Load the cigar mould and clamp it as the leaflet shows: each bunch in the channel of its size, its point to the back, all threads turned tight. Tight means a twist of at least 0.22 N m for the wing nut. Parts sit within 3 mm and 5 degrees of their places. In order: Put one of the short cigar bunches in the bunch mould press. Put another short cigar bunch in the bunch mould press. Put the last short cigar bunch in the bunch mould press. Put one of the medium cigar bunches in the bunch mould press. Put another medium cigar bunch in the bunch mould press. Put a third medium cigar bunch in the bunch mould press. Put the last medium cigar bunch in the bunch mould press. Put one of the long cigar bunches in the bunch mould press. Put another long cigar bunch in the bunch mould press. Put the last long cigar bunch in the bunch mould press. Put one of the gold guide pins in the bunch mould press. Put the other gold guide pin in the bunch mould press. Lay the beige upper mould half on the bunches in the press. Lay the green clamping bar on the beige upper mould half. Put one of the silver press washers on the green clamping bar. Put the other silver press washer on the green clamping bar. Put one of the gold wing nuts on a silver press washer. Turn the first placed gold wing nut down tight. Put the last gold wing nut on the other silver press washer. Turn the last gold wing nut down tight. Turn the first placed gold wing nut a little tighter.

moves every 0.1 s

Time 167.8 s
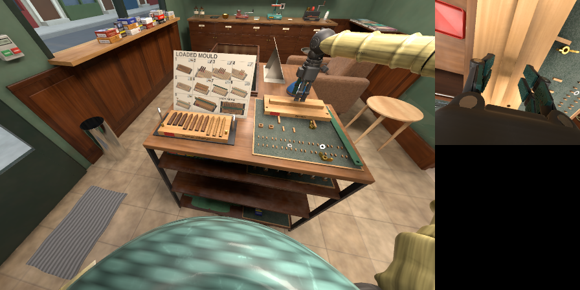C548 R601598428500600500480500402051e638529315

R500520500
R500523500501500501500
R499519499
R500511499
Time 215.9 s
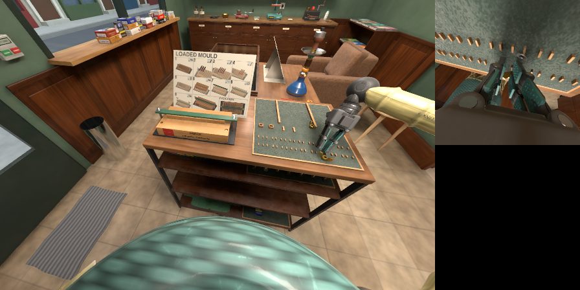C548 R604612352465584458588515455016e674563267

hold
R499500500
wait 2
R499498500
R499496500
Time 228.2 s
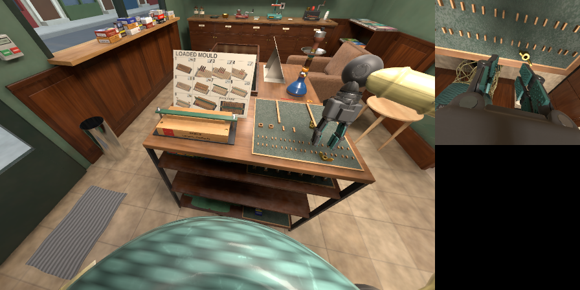C548 R593597344489594469594500467044e672554271

R490521569517494495500
R490518566516494496500e486500535
R491513556515494497500
R494510543512496497500
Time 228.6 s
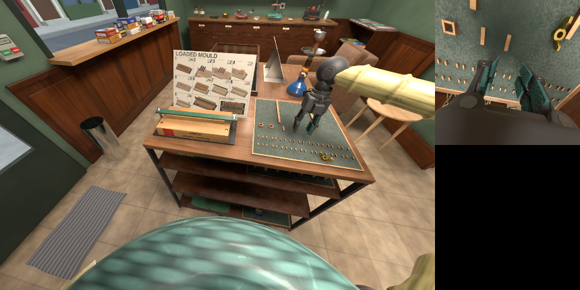C548 R588607376498600492597500477044e665553287

R496505526508498498500
R497502513505499499500
R499500505503499500500
hold
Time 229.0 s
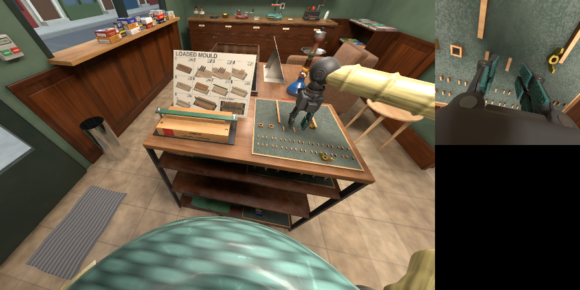C548 R587609384500600499598500480044e663552291

hold
hold
hold
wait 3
R500505500500500500478
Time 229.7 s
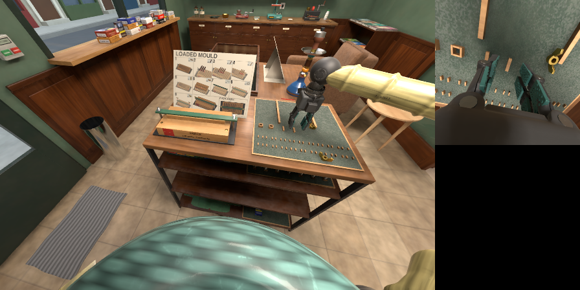C548 R587609384500600500598500480044e663553291

R501510501
R501514502
R500514501
R499511500
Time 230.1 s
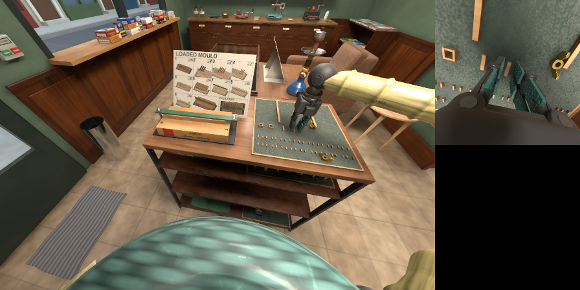C548 R588614384500600500598500480022e664554291

R499506500
R500503500
hold
hold
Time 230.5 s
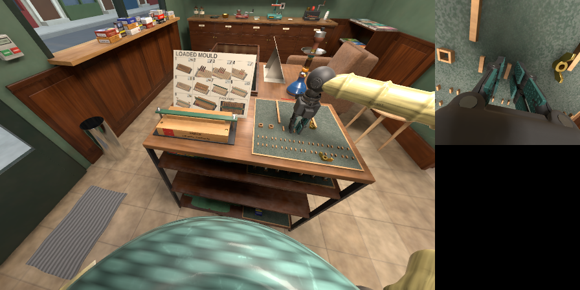C548 R588616384500600500598500480022e664555291

R499499500500500499478
hold
hold
hold
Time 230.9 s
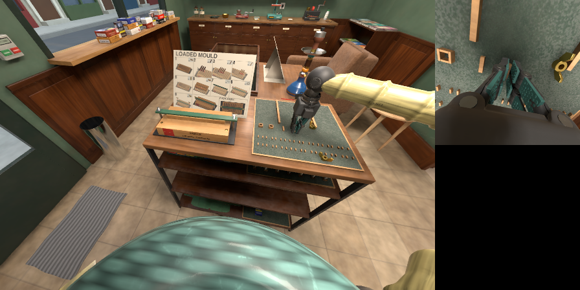C548 R588616384500600500598499480008e663555291

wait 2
R500498499
R500497499
R500495500
R499494500
R499494500
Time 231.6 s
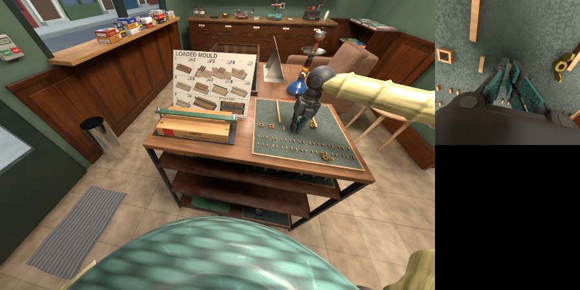C548 R588616384500600499598500480008e663554291

hold
hold
hold
hold
R499493499
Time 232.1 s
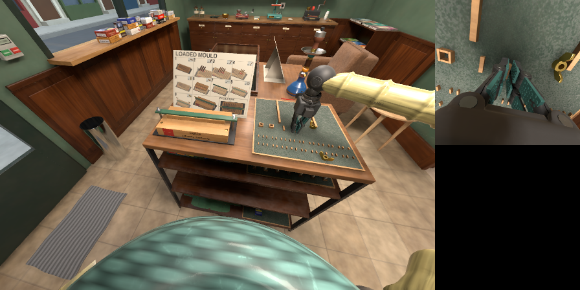C548 R588615384500600499598500480008e663554291

R499491499
R500493500
R502493501
R506494502
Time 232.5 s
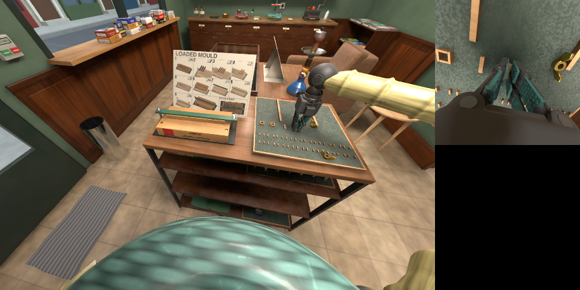C548 R588614384500600499598500480008e663554291

R508495502
R511496503501501499500e503505496
R513496504501501499500e503505496
R515497505e503502495
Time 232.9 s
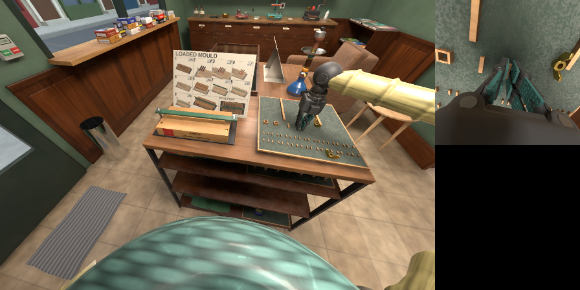C548 R594613386500600500598500480008e664555289

R515496505e502500496
R513496506e501500498
R511496508e499498501
R508496511
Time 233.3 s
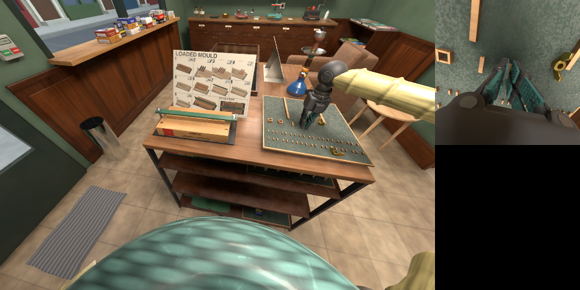C548 R600613390500600499598500479008e665556289

R506496513
R505497514
R504497515
R503496516
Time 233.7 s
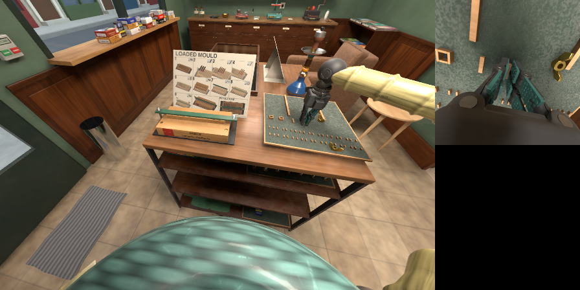C548 R602613396500600500598500479008e663555292

R502496516
R502496515
R502496514
R502496512
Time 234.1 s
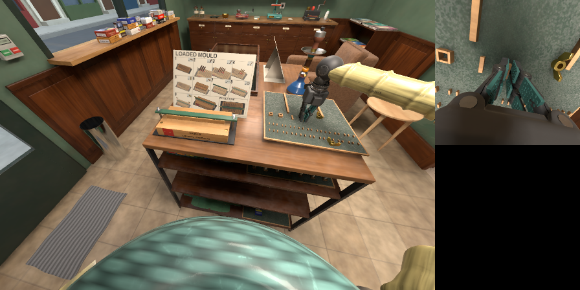C548 R604613402500600500598500479008e660554297

R502496510
R501495507
R500495504
hold
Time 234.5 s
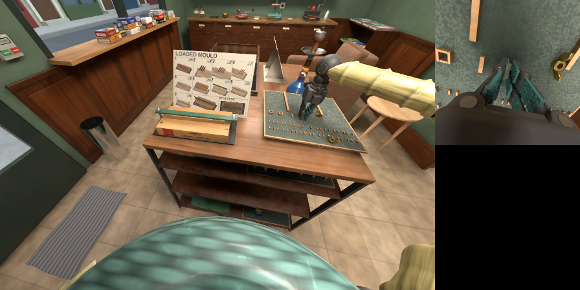C548 R605613406500600500598500479008e659554299

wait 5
R499495499
hold
hold
hold
R499496501
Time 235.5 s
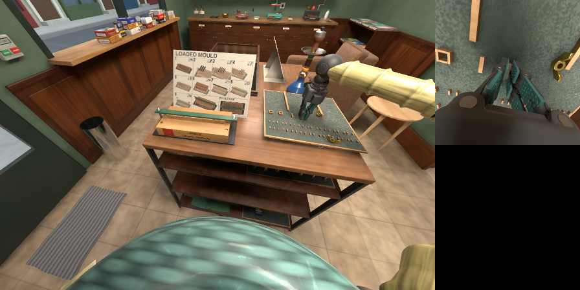C548 R605613406500600500598500479008e659554299

R500497503
R501497506
R501497509
R501497512
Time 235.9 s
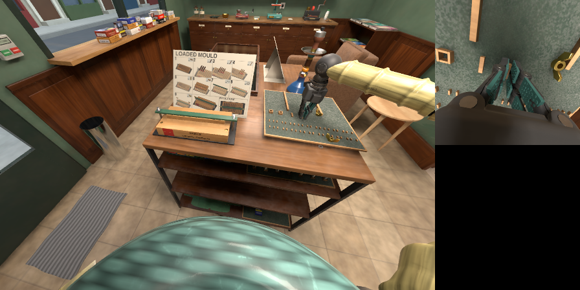C548 R605613409500600500598500479008e658554301

R502498514
R502499514
R502499512
R501499510
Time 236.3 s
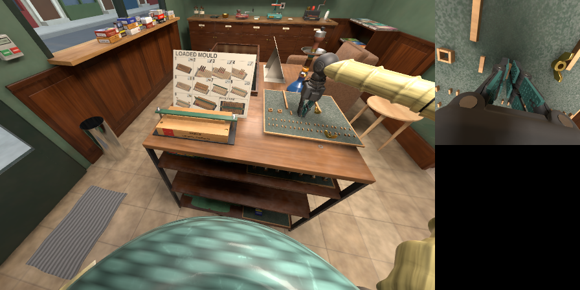C548 R607614415501600500598499479008e655554305

R500500508501499500500e497506506
R499500504e499505503
R500500502
R500499501
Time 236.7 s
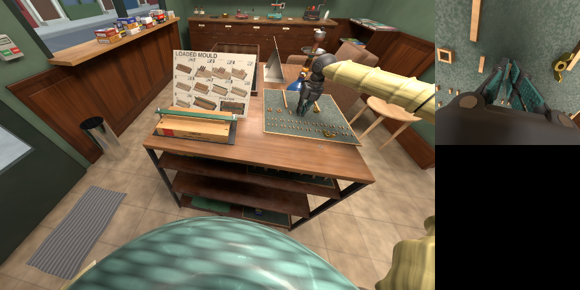C548 R607615417501600501598500479008e654556306

hold
hold
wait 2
R499498499
R499502499499500500518
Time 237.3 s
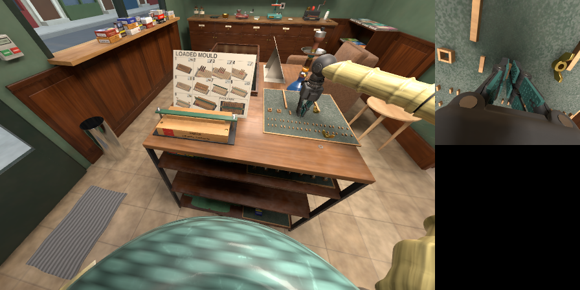C548 R607616417501600501598500479008e654556306

hold
hold
hold
R500501500499500500500
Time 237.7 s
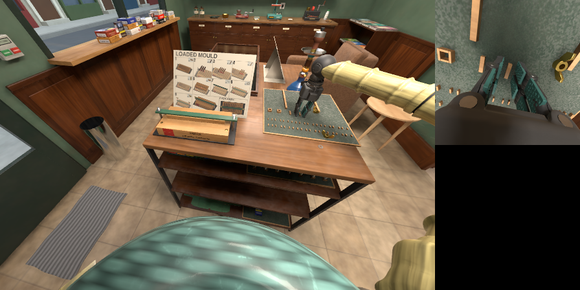C548 R607616417500600501598500479026e654556307

hold
hold
R500497498499502500500
R500492495498504501500
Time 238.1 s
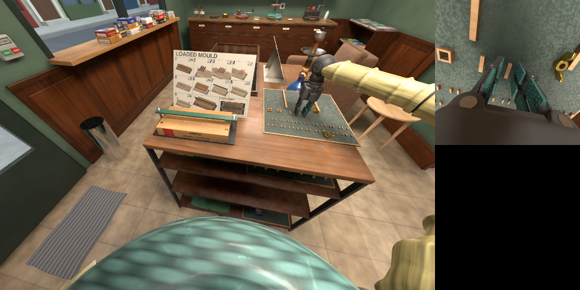C548 R607616417500600499598500478026e654556307

R500481487495511502500
R501471478490520503500
R501469469486529507500
R501475462483535511514
